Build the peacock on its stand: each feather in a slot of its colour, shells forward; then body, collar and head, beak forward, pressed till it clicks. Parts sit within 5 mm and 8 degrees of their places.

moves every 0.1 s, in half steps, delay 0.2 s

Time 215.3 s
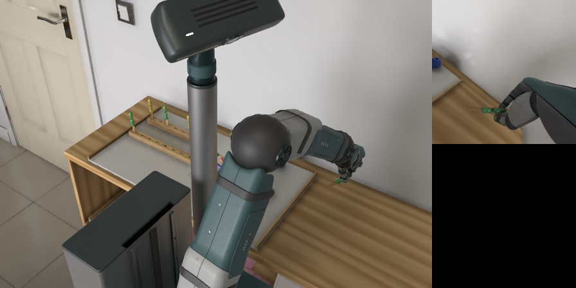C539 R587721490508599510565487575001t515536624i516559625m506544573e518626404

R407530552507496515500
R409532551504496513500
R418530546504496513500
R433526540504498511500
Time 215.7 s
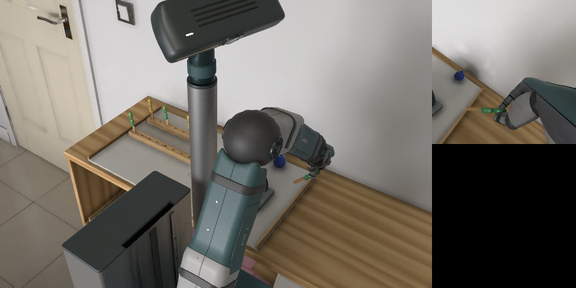C539 R568728501498599515565490576001t515536624i516559625m506544573e515627409

R454520527504498507500
R473514515
hold
hold
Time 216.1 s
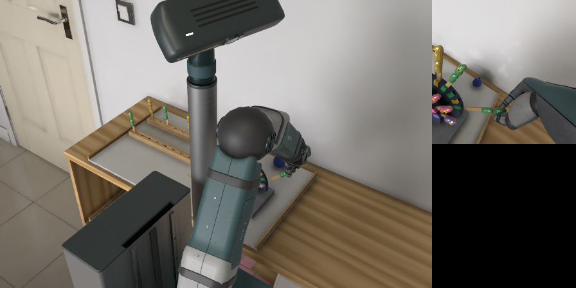C539 R554733509490598517564493577001t515536624i516559625m506544573e513629414

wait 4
R500500500
hold
hold
R499500503
R497502505
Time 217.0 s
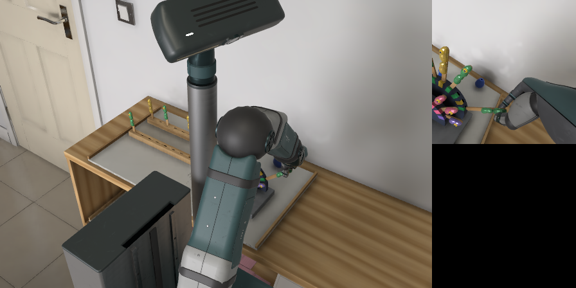C539 R553734510490598517563493577001t515536624i516559625m506544573e513629415

R497504505
R497504505500500500500
R497502505
R497502505
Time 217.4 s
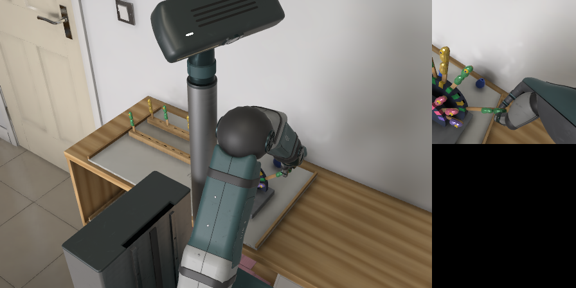C539 R553735511489598517563493577001t515536624i516559625m506544573e513630416

R497500503
R498500501500500500500
hold
hold
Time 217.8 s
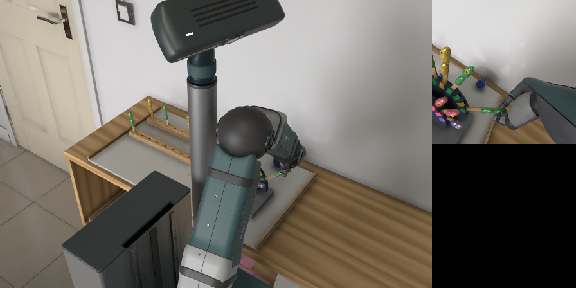C539 R552735511489598518563493577001t515536624i516559625m506544573e513630416

hold
R502504499
R505510496
R506516494
R506520494500502500500
